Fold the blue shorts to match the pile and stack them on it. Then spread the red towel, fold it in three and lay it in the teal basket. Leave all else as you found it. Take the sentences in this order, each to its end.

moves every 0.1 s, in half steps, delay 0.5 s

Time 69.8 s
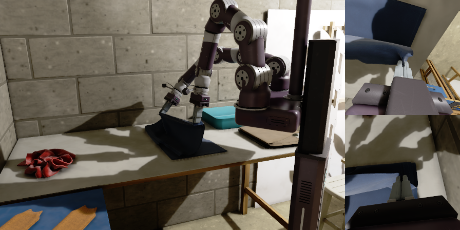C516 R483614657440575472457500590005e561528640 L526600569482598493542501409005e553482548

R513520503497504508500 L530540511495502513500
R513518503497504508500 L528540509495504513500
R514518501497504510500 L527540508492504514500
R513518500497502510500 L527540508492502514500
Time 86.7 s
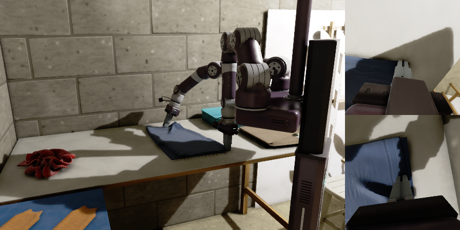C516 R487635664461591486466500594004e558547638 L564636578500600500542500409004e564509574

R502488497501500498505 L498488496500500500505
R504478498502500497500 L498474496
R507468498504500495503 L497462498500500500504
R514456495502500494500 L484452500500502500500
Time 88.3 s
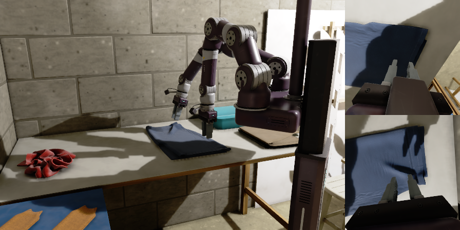C516 R505619650476597492466499594036e559511630 L534620580501600500539499408036e544495563

R551502441504500488506 L413502526499502502506
R548504439504500488500 L416508533499502502500
R545510439503500487505 L422512541500504503505
R537514443501500488500 L434516545
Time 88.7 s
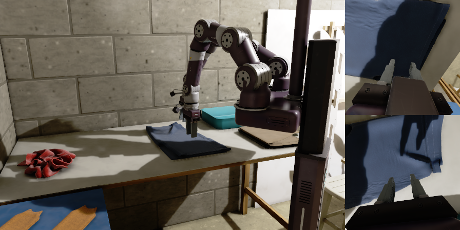C516 R516618638484599495466499594048e559503624 L515619583501600500537500407048e533498560

R530516449503500490500 L447516545502502501500
R521516458503500492500 L459516539
R517514465502500494503 L470512532502500501503
R511508476501500496500 L481508524
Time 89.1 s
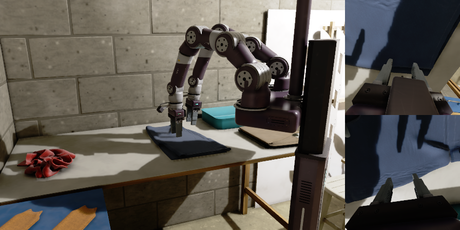C516 R526620626493600498466499594059e559499616 L498620589501600499536499407059e525506561

R507504485 L489504514
L495502506
hold
hold
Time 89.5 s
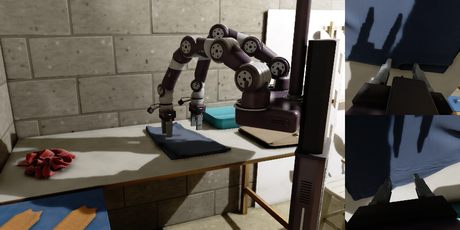C516 R530623617498600500466499594062e556500610 L488623597501600499535499406062e521515564

hold
hold
L502498501
R502500501
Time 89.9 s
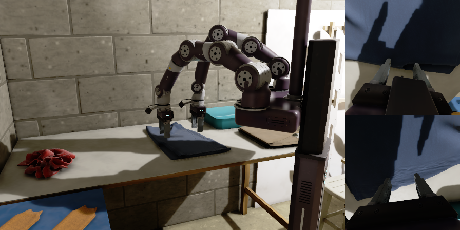C516 R531624615500600501466499594062e556501609 L486624599500600499535499406062e521517565

hold
L503498500
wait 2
L509502502500502500500
L519508505
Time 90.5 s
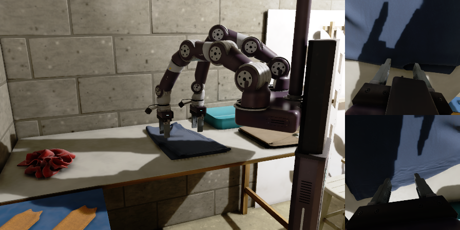C516 R531624616500600500466499594062e556501609 L486624599500600500535500406062e521517565

L530516511
L534522512
L531532509
L525538507
L515534504
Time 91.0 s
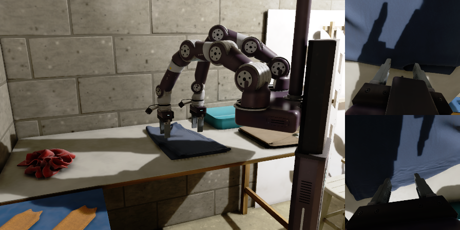C516 R531624616500600500466499594062e556501609 L488625600500600500534499406062e521517566

L509524502502502501500
L506512499
hold
hold
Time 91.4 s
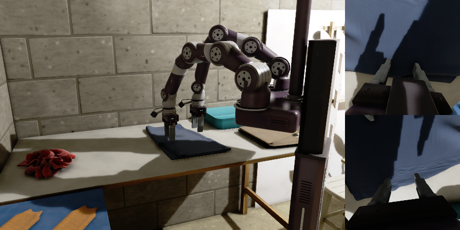C516 R531624616500600500466499594062e556501609 L494631602500600499534499406062e524521569

hold
hold
hold
hold
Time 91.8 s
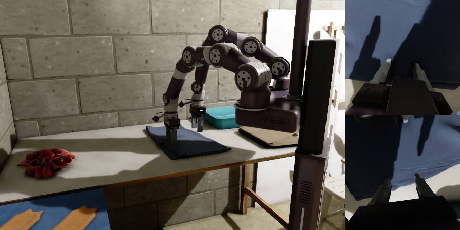C516 R531624616500600500466499594062e556501609 L495635602500600500533500406062e524523569

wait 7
L501498498
L497500498
L492500497
L491498495
L489498494
L487500495
L485500493
L485500493
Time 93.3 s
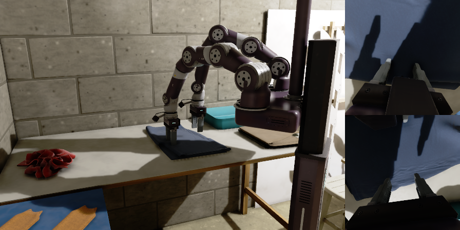C516 R531624616500600500466499594062e556501609 L494635602500600500533500406062e523524569

L488500493
L488498493
L489500494
L489500494
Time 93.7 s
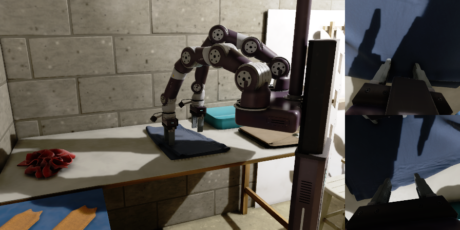C516 R531624616500600500466499594062e556501609 L491635601500600500533500406062e522524568

L492500497
L495500496
L497500498
hold
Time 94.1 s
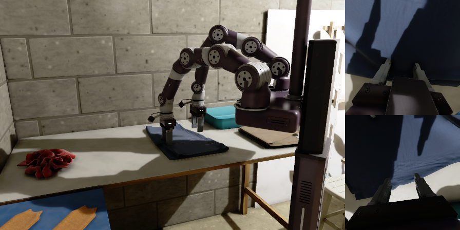C516 R531624616500600500466499594062e556501609 L489635600500600500533500406062e520525567

hold
R501500498
R501510498
R498524499
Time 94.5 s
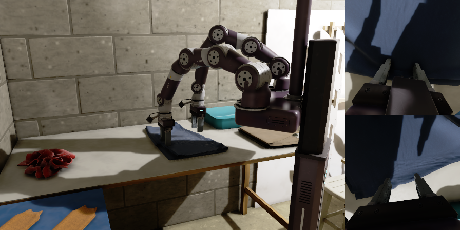C516 R531624616500600500466499594062e556501609 L487635600500600500533500406062e520525567

R497536498
R495542496
R495538496498500499500
R497530498
R498516499500500500500
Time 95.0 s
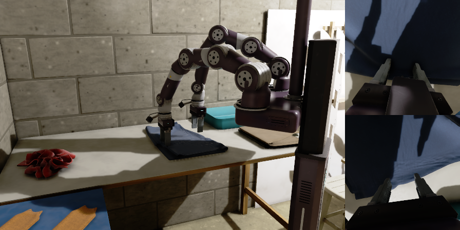C516 R531626616500600500466499594062e554503609 L487635600500600500533500406062e520526567

hold
hold
hold
R501500498
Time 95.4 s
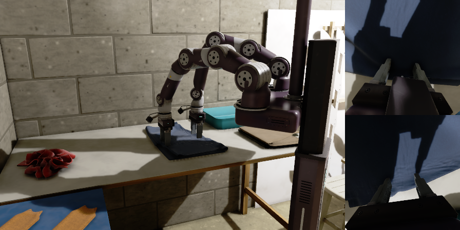C516 R530634615501600500466500594062e551511610 L487635600500600500533500406062e520526567

R501504498 L501502498
R501506498 L501504498
R502506501 L501506498
R500506500
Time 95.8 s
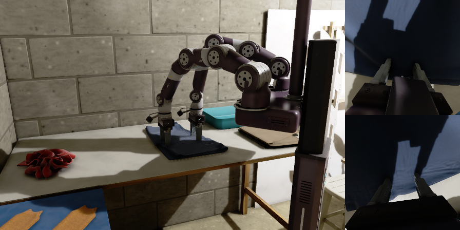C516 R530635615500600500466500594062e551511609 L487635600500600500533500406062e520526567

R501508498
L501506498
R500504500
R500506500500500500493 L501508498500500500493
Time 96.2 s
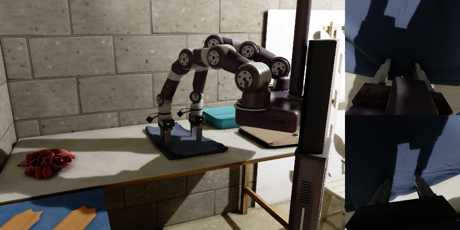C516 R530636615500600500466500594062e551512610 L487635600500600500533500406062e520526567

hold
L501506498
hold
R503504500500500500492 L501506498498500499492
hold
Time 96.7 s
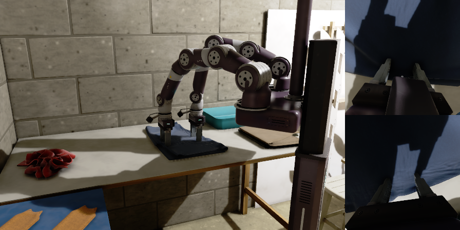C516 R530637615500600500466500594061e550513610 L487635600500600500533500406062e520526567

R503506500 L502506497
hold
R503506500500500500492 L502506497500500500492
hold
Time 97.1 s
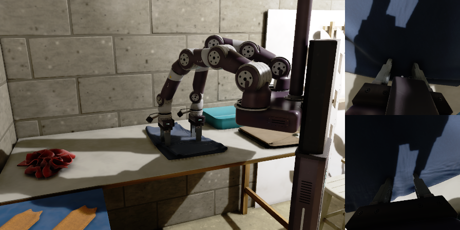C516 R530637615500600500466500594048e551513610 L487635600500600500533500406048e520526567

hold
hold
R503504500501500498493 L502506497500500500493
hold
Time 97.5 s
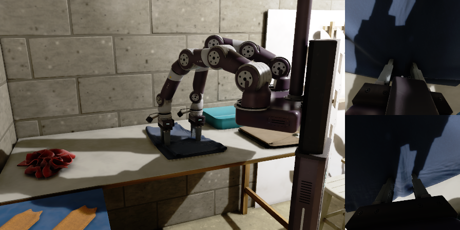C516 R530637615500600500466500594041e551513610 L487635600500600500533500406041e520526567

R501506498 L502508497
hold
R503506500500500500492 L502506497497500500492
hold
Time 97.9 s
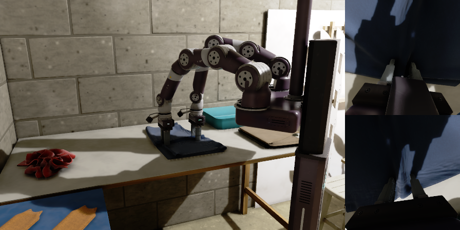C516 R530637615500600500466500594034e551512610 L487635600500600500533500406034e520526567

hold
hold
R503506500500500500492 L502508497500500500492
hold
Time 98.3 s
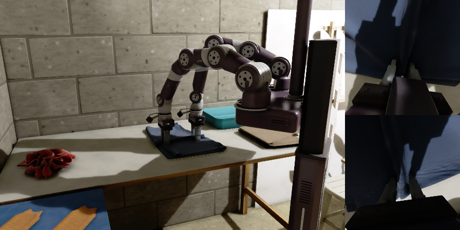C516 R530637615500600500466500594027e550513610 L487635600500600501533501406028e520526567

hold
L502506497
R503504500500500500492 L502506497498500499490
L502508497498500499490
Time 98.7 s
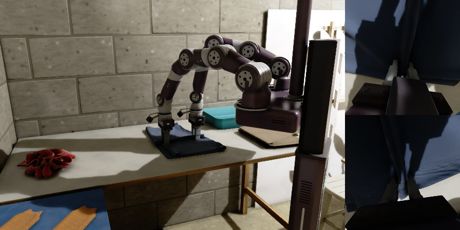C516 R530637615500600500466500594021e551513610 L487635600499600500533500406021e520526567

R504506498
hold
R504506498500500497493 L502506497500500500493
R504506498500500497493 L502506497500500500493
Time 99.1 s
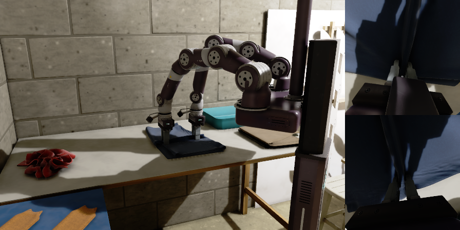C516 R530636615500600500466500594015e551512610 L487635600499600500533501406014e520526567

R503506500498500499494 L502508497498500499494
R503506500500500500494 L502506497498500499494
R503506500500500500494 L502506497500500500494
hold
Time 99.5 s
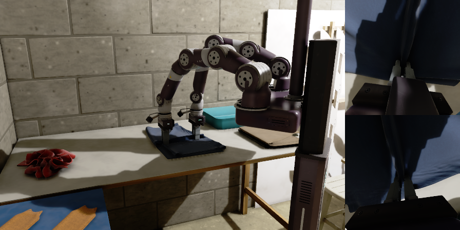C516 R530636615499600500466499594012e551512610 L487635600500600500533500406012e520526567

hold
hold
hold
hold
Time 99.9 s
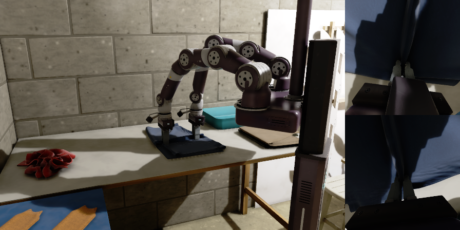C516 R530636615500600500465500594012e551512610 L487635600500600500533500406012e520526567

R504502498 L502502497
R504494498 L501496498
R503480500 L501482498
R504468498 L503466500
R504458498 L503456500500498500500
R504452498 L503452500
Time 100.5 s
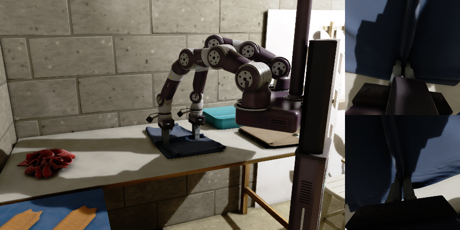C516 R530636615500600500466500594011e551512610 L487635600499600500533500406012e520526567

R503450500 L501452498
R501452498 L501452498
R501452498 L500454500498500499500
R503452500 L500454500
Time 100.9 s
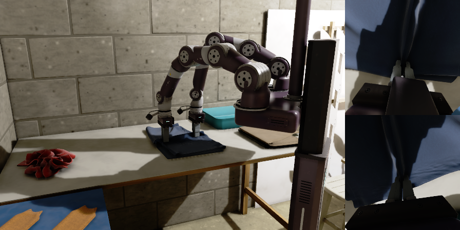C516 R530631615500600500466500594010e553507609 L487629600500600500534500406012e521521566

R503454500498502499500 L501456498
R503460500 L501458498
R503470500 L501470498
R503480500 L500482500
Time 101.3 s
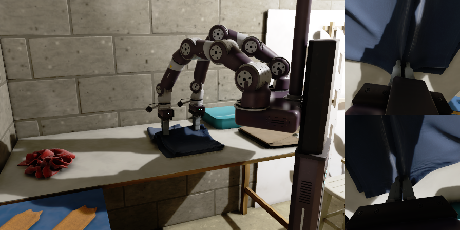C516 R530621615500600500466500594010e557499608 L487620600500600500534500406012e522514564

L501492498
hold
L501498498
hold
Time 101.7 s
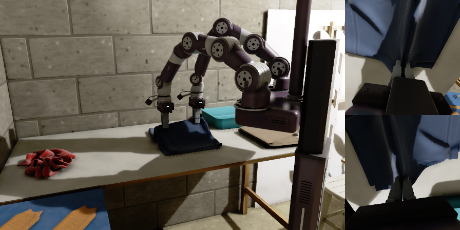C516 R530613615500600500466500594010e561493607 L487612600500600500534500406012e523508563

hold
R501484498 L503484500
R501468498 L503468500
R500454497 L503454500
R500448497503498500500 L503448500
R500450497 L504450501
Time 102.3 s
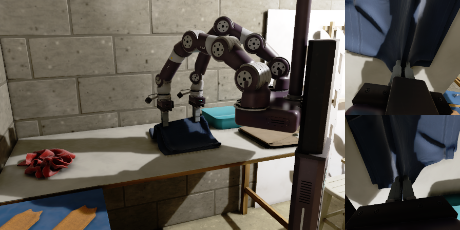C516 R530612615500600499466501594010e561492607 L487611600500600499534499406012e524508563

R501460498 L503460500502500501500
R501478498 L503478500
hold
R500498500
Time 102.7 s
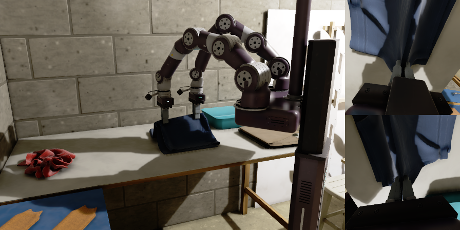C516 R529605615500600500466500594010e565486606 L487604600500600500534500406012e525502561

hold
hold
L501496498
R504490498e499494502 L501490498e499496502
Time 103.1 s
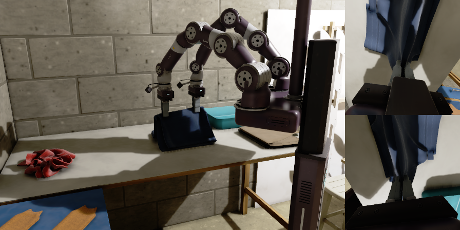C516 R529598615500600501465499594010e568483605 L488598600500600500534500406012e527499560

R501480498e499482502 L501480498e499486502
R501468498e496472502 L503468500e498472503
R501460498e496462502 L503458500e498462503
R503450500e499454502 L501450498e499456502
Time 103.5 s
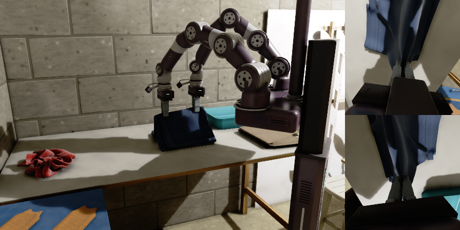C516 R529598615500600501465499594010e568483605 L488598600500600500534500406012e527499560

R503442500e503450500 L501442498e500452500
R501442498e504450501 L501440498e500450500
R501444498e503452500 L504444498e500452500
R501450498e500454500 L504452498e499458502
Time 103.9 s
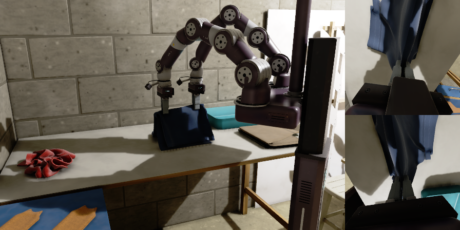C516 R529592615500600501465500594010e568477605 L488592600500600500534500406012e527493560

R503452500e499456502 L501454498e499458502
R503454500e499456502 L501452498e496458502
R501454498e499456502 L501452498e499458502
R501454498e499456502 L504452498e499458502
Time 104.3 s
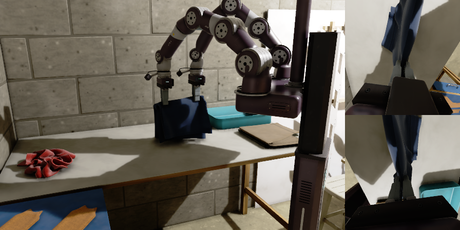C516 R529581615500600501465499594010e569467605 L488580600500600500534500406012e527482560

R502452497e499456502 L503452500e499458502
R503452500e499456502 L501454498e498458503
R503454500e498458503 L501456498e496460502
R501456498e498458503 L501454498e499458502
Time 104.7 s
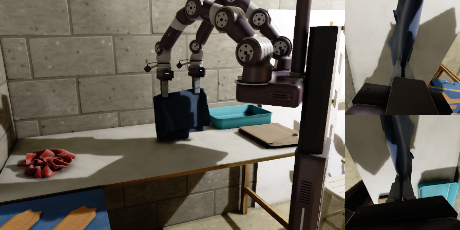C516 R529571615500600501465500594010e569457605 L488571600500600500534500406012e527473560

R501454498e497458500 L503454500e499458502
R503454500e499456502 L503452500e499458502
R504454498e499456502 L504454498e499458502
R504456498e496458502 L502454497e496458502
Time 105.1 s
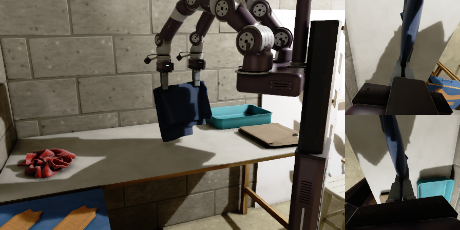C516 R529562615500600501465500594010e569448605 L488562600500600500534500406012e527463560

R501462498e493462502 L501462498e495462503
R501472498e492472504 L501472498e495474503
R501484498e496486502 L503484500e498488503
hold
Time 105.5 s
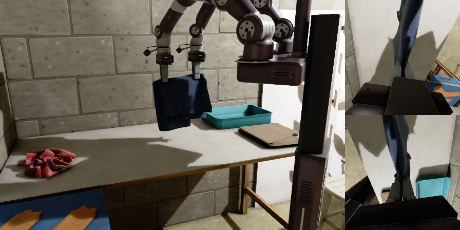C516 R529553615500600501465499594010e569438605 L488552600500600500534500406012e527454560

hold
hold
L502496497
hold
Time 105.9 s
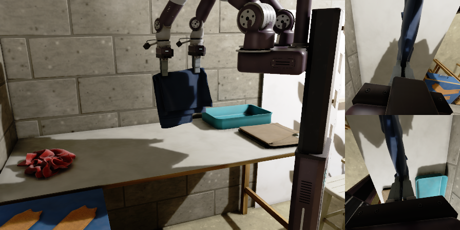C516 R529547615500600501465500594010e568432605 L488547600500600500534500406012e527448560

hold
hold
hold
hold
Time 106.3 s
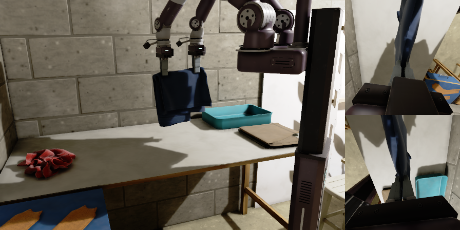C516 R529547615500600501465500594010e568432605 L488546600500600500534500406012e527448560

hold
hold
hold
hold
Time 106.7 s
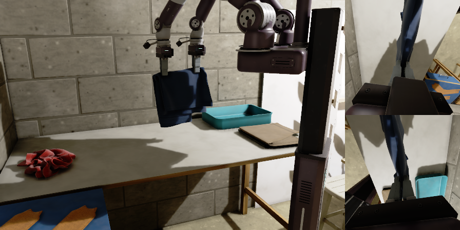C516 R529547615500600501465500594010e568432605 L488547600500600500534500406012e527448560

hold
hold
hold
hold
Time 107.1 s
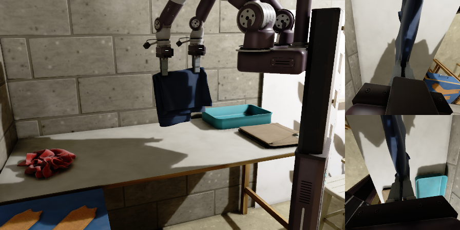C516 R529547615500600501465500594010e568432605 L488547600500600500534500406012e527448560

hold
hold
hold
hold
